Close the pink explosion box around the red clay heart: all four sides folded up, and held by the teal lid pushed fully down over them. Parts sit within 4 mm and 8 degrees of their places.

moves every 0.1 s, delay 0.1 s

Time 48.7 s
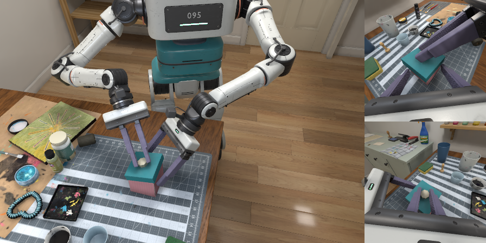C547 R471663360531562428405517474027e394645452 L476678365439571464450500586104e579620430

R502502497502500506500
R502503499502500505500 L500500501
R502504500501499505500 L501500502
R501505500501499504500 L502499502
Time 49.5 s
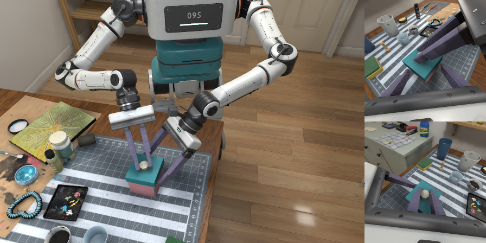C547 R472666359522569431403504474027e399645446 L477677366439570464450500586104e581619431

R500505500501500503500 L519495511
R500504500501500502500 L523494513e527491506
R500503500 L525493514
R500502500 L522494513
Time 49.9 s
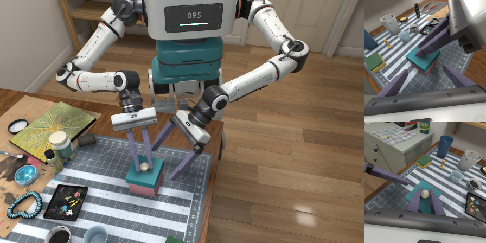C547 R472668359518571432403500474027e401645444 L485675370439570464449501586120e591617432

R500502500 L516496510
L510497506
hold
hold
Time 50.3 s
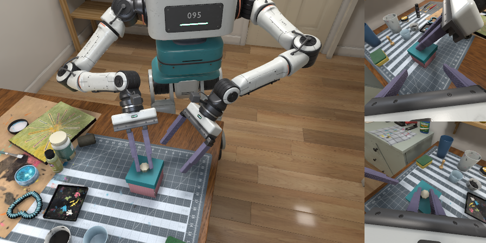C547 R472668359518571431403500474027e401646444 L493673375439570464450501586120e599615435

hold
hold
R500502500498500501500
R500501501497500501500
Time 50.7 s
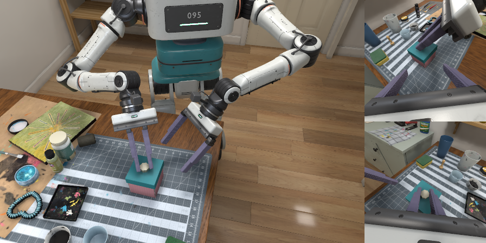C547 R472668359518570431403500474027e401646444 L493673375439570464450501586120e599615435

hold
R499502500499500500500
R499502498
R499502497
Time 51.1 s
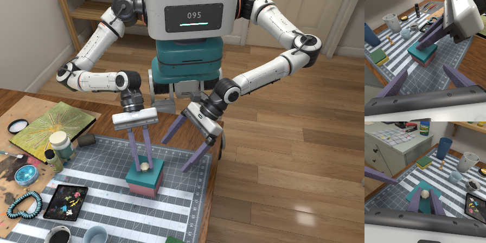C547 R472668359518568429403499474027e401646445 L493673375439570464450501586120e599615435

hold
R499502498
R499502498501500500500
R499502498503500500500
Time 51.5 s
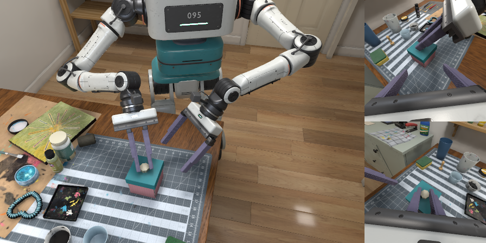C547 R472668359518569430403499474027e401646445 L493673375439570464450501586120e599615435

R499502499
hold
hold
R500501500
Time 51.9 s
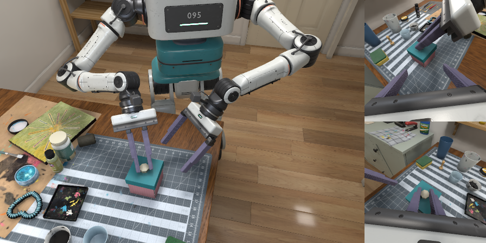C547 R472668359518570431403500474027e401646445 L493673375439570464450501586120e599615435

R500500500500500500533
hold
hold
hold
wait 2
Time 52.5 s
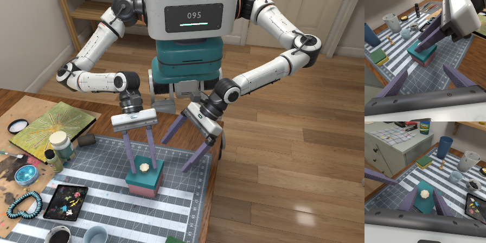C547 R472668359518570431403500474060e401646445 L493673375439570464450500586120e599615435

R500499500
R500496502 L502497501
R499492504 L504493502
R497485509 L506487503
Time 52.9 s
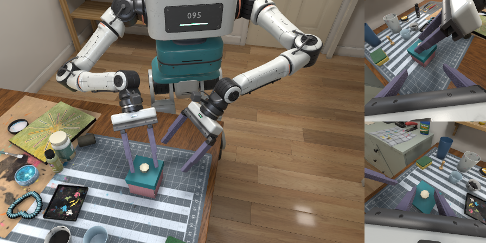C547 R472667359518570431403500474060e401645445 L494672375439570464450501586120e600615435

R496477515 L509483505
R495469521 L512477507
R493464525 L513473508
R492463528 L512475508
